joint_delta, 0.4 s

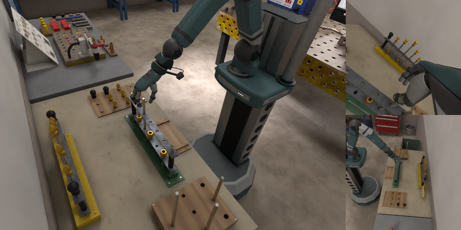R joints 5 15 123 3 -1, 573 -33 251, 5 -1 -100, 100 -8 5, 33, tips 15 23 124, 24 70 125, 6 70 125. Torso joints 628. Base. Camera 881 586 837, -43 -59 -69, -83 55 5

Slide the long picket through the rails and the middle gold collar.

R396516422570505501t500500500i500500500m500500500
